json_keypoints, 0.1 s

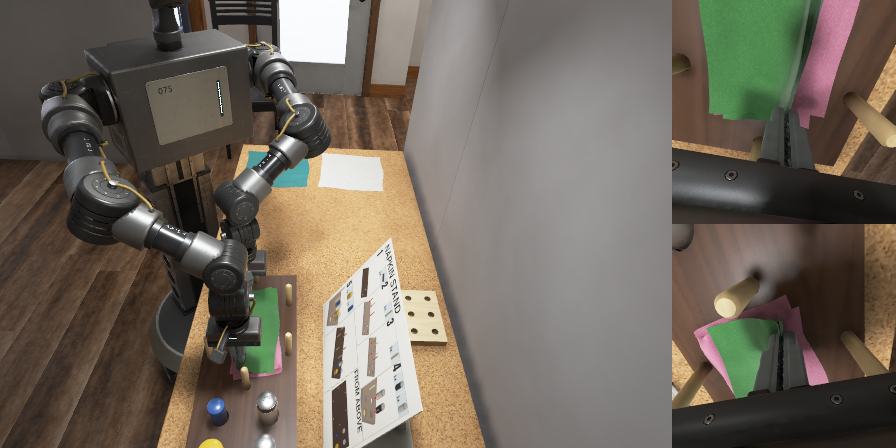R 616 -193 67, 0 0 -100, -61 -79 0, 2. L 454 -71 68, 0 0 -100, -61 -79 0, 3. Base. Camera 1128 -414 934, -55 53 -65, 65 75 6
{"right": {"points": [616.0, -192.8, 187.1, 622.3, -183.9, 67.1, 608.7, -201.8, 67.1]}, "left": {"points": [453.8, -70.5, 187.7, 447.1, -79.7, 67.7, 460.7, -61.8, 67.7]}, "base": [0.0, 0.0, 0.000]}

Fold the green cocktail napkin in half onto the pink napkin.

{"right": {"points": [610.2, -201.0, 178.9, 615.9, -192.9, 58.9, 603.5, -209.1, 58.9]}, "left": {"points": [447.1, -78.6, 179.5, 441.0, -86.8, 59.5, 453.2, -71.0, 59.5]}, "base": [0.0, 0.0, -0.001]}
